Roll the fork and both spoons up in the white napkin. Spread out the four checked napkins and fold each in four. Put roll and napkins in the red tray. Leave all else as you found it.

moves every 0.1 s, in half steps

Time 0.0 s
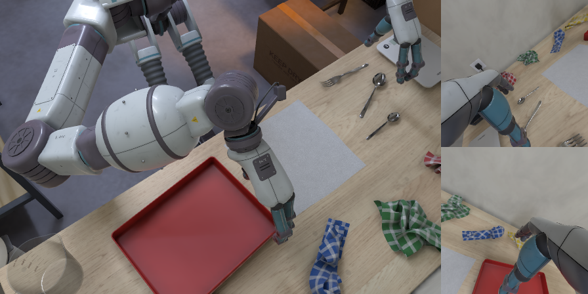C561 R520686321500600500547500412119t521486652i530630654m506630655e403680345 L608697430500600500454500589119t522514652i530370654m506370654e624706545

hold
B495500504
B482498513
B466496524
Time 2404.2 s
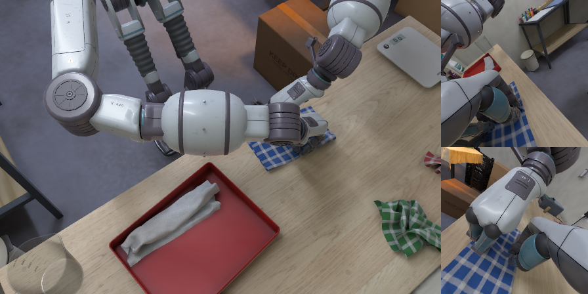C561 R553732381500600500587500550000t522545654i531563655m506566655e420671371 L540731402500600500586500550000t522454654i530435655m510437656e605658515

R498472500 L500474500
R500472500 L500474500500502500500
R500474500 L500476500
R500478500 L500478498e500482496
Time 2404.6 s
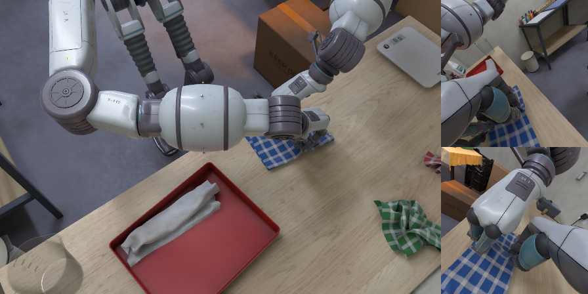C561 R552726381500600500587500550000t522545654i531563655m506566655e420669371 L540726402500600500587500549000t522454654i530435655m510437656e606656515

R500482500 L502482498e500484498
R500486500 L502484500
R500492500 L500494502
R500498500
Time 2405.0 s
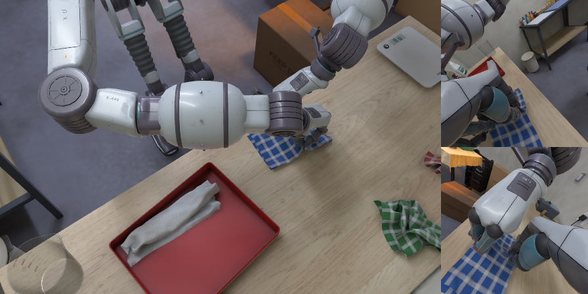C561 R552723381500600500587500550000t522545654i531563655m506566655e420667370 L540722401500600500587500549000t522454654i530435655m510437656e606653515

hold
hold
L500500500
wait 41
R500486500 L500486500
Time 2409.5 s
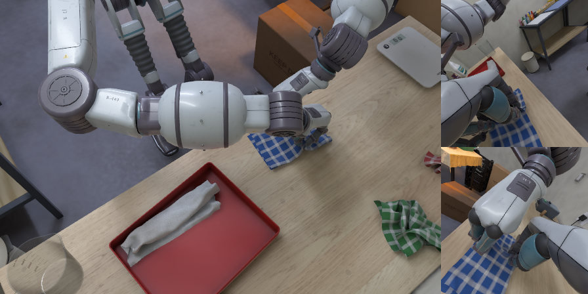C561 R552723381500600500587500550000t522545654i531563655m506566655e420667370 L540722401500600500587500549000t522454654i530435655m510437656e606653515

R500470500 L500470500
R500454500e501474494 L500454500
R498450500e501470494 L498450500
R498444500e501470494 L500442500
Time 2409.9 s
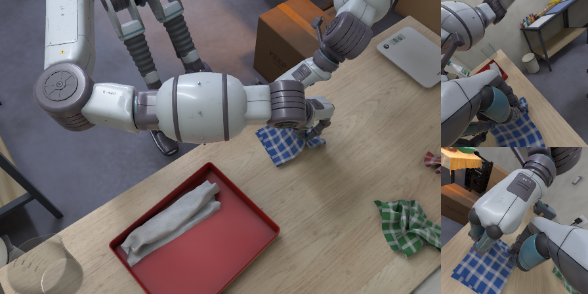C561 R552715381500600500587500550000t522545654i531563655m506566655e420663369 L540714401500600500587500549000t522454654i530435655m510437656e606650515

R500440498e502472496 L500440500
R500444500e504474496 L500444500
R500446500e504472496 L500446498
R502454496 L502452496502498500500
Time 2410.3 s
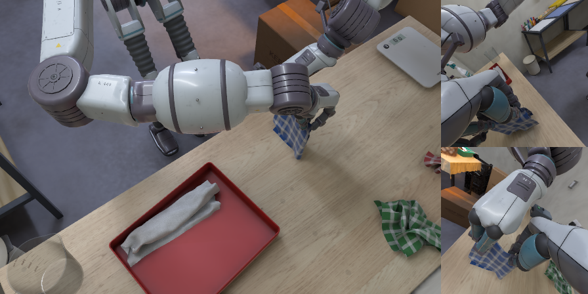C561 R552702381500600500587500550000t522545654i531563655m506566655e420657369 L540701401500600500587500549000t522454654i530435655m510437656e606645515

R507456489500498500500 L505454488e499474494
R512458479500494500500 L508458477500496500500e495474485
R519460470500492500500 L513462465500492500500e492476477
R524462460500490500500 L516464455500490500500
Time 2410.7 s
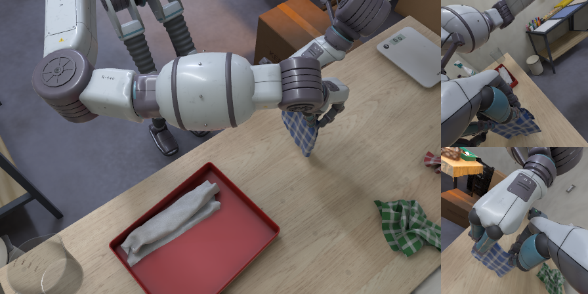C561 R555692376501600500584500554000t522545654i531563655m506566655e424653369 L542692396500600501585500553000t522454654i530435655m510437656e605640512

R524468458500490502500 L518468454500490500500
R524476462500492502500 L516474459500490500500
R519480470500494500500 L513480467500492500500
R509490485 L508488483
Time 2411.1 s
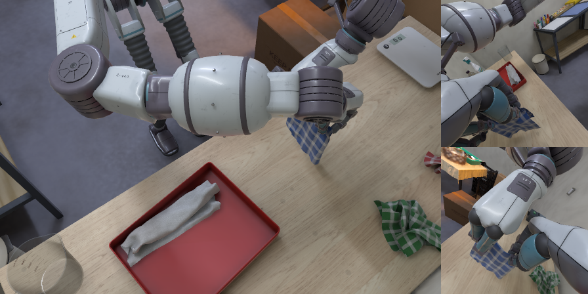C561 R559688369500600501581500558000t522545654i531563655m506566655e432651370 L546687388499600501581500558000t522454654i530435655m510437656e603638507

R503494494498498500500
hold
hold
hold
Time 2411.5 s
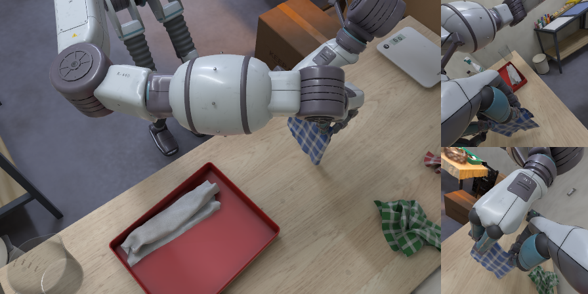C561 R559687369500600500581500559000t522545654i531563655m506566655e433651370 L545687388499600501581500558000t522454654i530435655m510437656e603637506

hold
hold
hold
hold
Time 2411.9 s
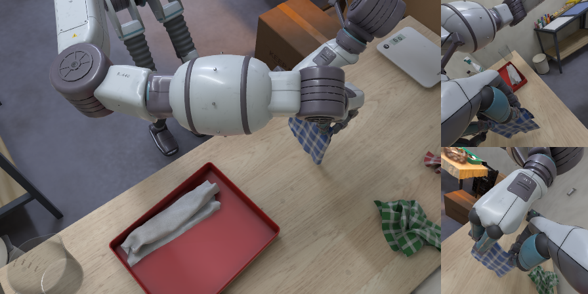C561 R559687368500600500581500559000t522545654i531563655m506566655e433651370 L545687388499600501581500558000t522454654i530435655m510437656e603637506

hold
hold
hold
hold
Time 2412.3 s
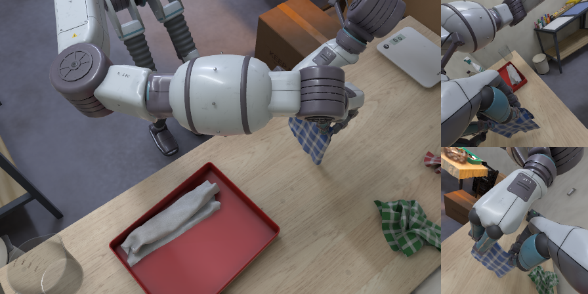C561 R559687368500600500581500559000t522545654i531563655m506566655e433651370 L545687388499600501581500558000t522454654i530435655m510437656e603637506

hold
hold
B500498500
B500495500
B500490500
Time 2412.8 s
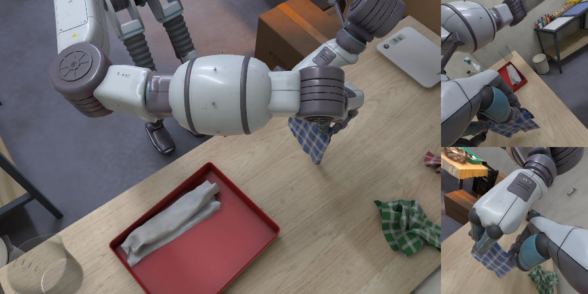C561 R559687368500600500581500559000t522545654i531563655m506566655e432651370 L545687387499600501581500558000t522454654i530435655m510437656e603637506

B500484500
B500479500
L496500498500500498500 B500475500
B500472500
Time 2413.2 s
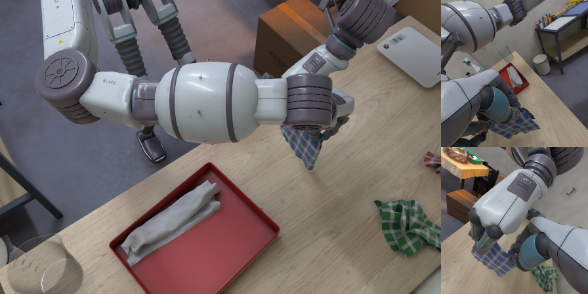C561 R552687363500600500581500559000t522545654i531563655m506566655e425651365 L538687382500600501581500558000t522454654i530435655m510437656e596637501

B500469500
B500466500
B500463500
B500462500
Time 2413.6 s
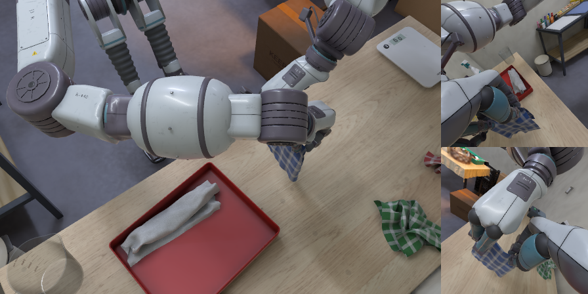C561 R541687355500600500581500559000t522545654i531563655m506566655e414651357 L527687374500600500581500558000t522454654i530435655m510437656e585637493

B500462500
B500462500
B500462500
B500464500
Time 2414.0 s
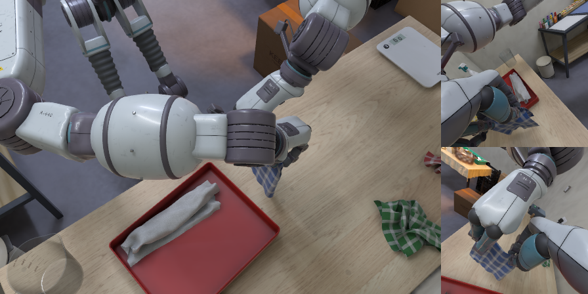C561 R528687345500600500581500559000t522545654i531563655m506566655e401651347 L514687365500600501581500558000t522454654i530435655m510437656e572637483

B500466500
L500500500 B500469500
B500472500
B500476500
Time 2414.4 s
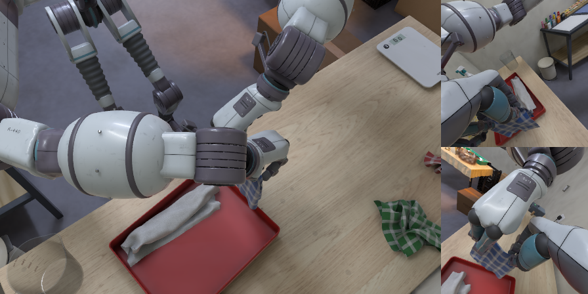C561 R517687337500600500581500559000t522545654i531563655m506566655e390651339 L503687356500600501581499558000t522454654i530435655m510437656e561637475

B500480500
B500484500
B500489500
B500495500
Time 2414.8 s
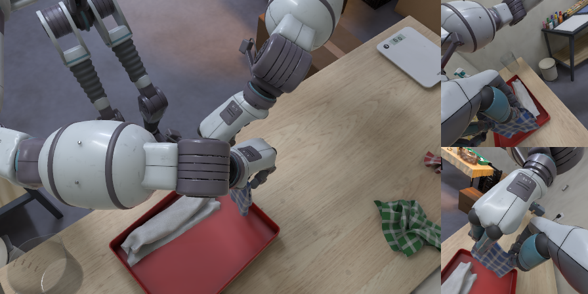C561 R511687333500600500581500559000t522545654i531563655m506566655e384651335 L497687352500600501581499558000t522454654i530435655m510437656e555637471

hold
hold
hold
hold
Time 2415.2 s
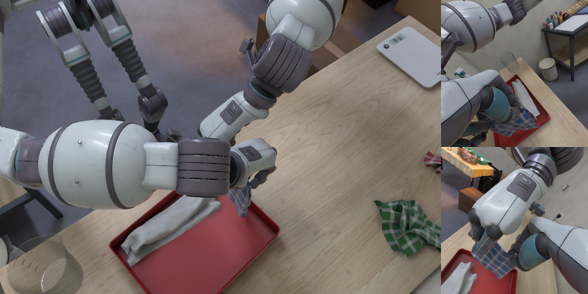C561 R511687334500600500581500559000t522545654i531563655m506566655e384651335 L497687353500600501581500558000t522454654i530435655m510437656e555637471

hold
hold
hold
hold
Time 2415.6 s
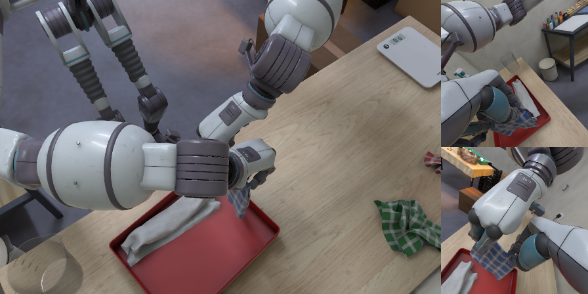C561 R511687333500600500581500559000t522545654i531563655m506566655e384651335 L497687352500600501581500558000t522454654i530435655m510437656e555637471

hold
hold
R495500487500498500500 L495500487500498500500
R492500475 L490500473500496500500
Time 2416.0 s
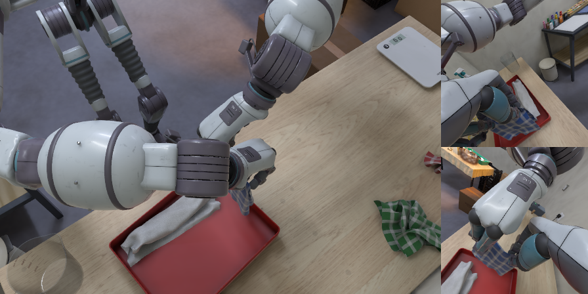C561 R511687333500600500581500559000t522545654i531563655m506566655e384651335 L497687352500600500581500559000t522454654i530435655m510437656e555637471

R489500463500496500500 L486500460500496500500
R486502456500494500500 L482502454500496500500
R482502452500494500500 L477502450500494500500e480490458
R479502448500494500500 L475500445498492500500
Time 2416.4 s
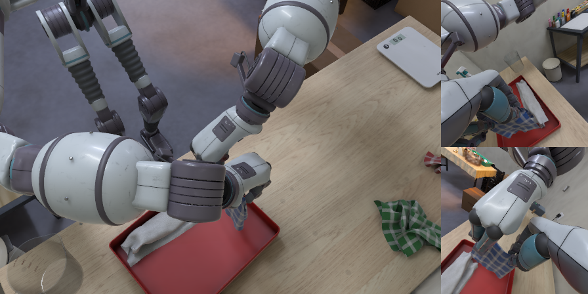C561 R508687325500600500579500562000t522545654i531563655m506566655e385651335 L494687344500600501579500561000t522454654i530435655m510437656e551637462

R475500443500494500500 L473498441498492500500
R473502441500494502500 L470502439498494500500
R474500439498494502500e504490500 L468502435498494500500
R472500437498494500500e502488500 L466502435498494500500e465492440
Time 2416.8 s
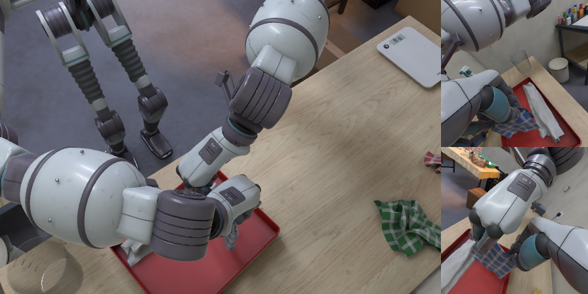C561 R502687312500600500576500566000t522545654i531563655m506566655e385651335 L487687330500600500576500565000t522454654i530435655m510437656e545637451

R468500439500494500500e504490500 L464502436498494500500
R465500440e508490499 L462500438498494498500
R465502442498496502500 L461500440
R465502446 L461500444498496500500
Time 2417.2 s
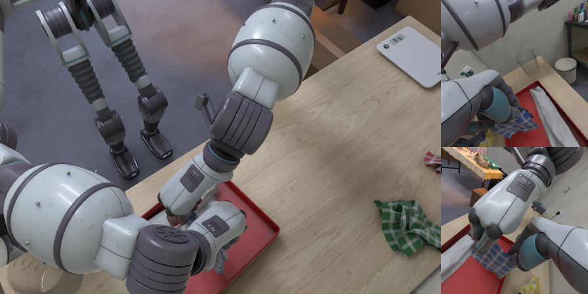C561 R495688299500600500573500568000t522545654i531563655m506566655e386649335 L479688317500600501574500568000t522454654i530435655m510437656e536635439

R464500450 L459502448
R462502454 L458502452
R458504454 L456502454e458498456
R454504453 L454504453e456494458
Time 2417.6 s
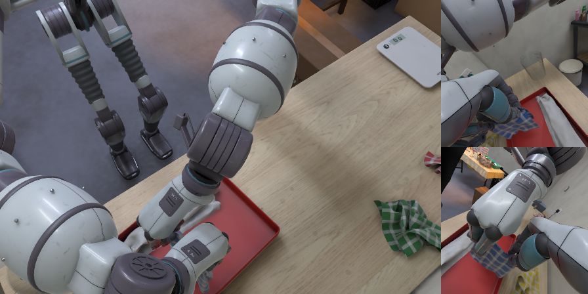C561 R488688291500600500573500568000t522545654i531563655m506566655e385649335 L472688307499600500573500569000t522454654i530435655m510437656e527636429

R452504453 L450504453e452498455
R452504453 L450504453e448500453
R452508455 L450506455
R454506455 L452508457
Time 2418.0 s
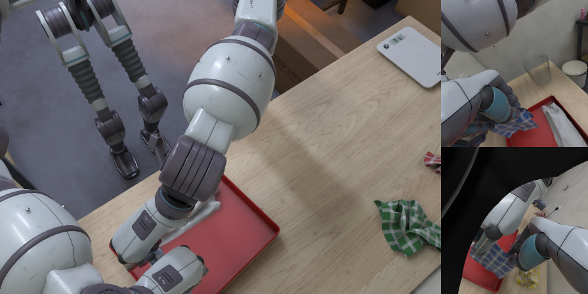C561 R477689280500600500573500568000t522545654i531563655m506566655e382648335 L460689297500600500573500569000t522454654i530435655m510437656e516636419

R456510460 L455510462
R459510462 L461512464
R465518469e500494498 L465516467
R471526471 L469524471
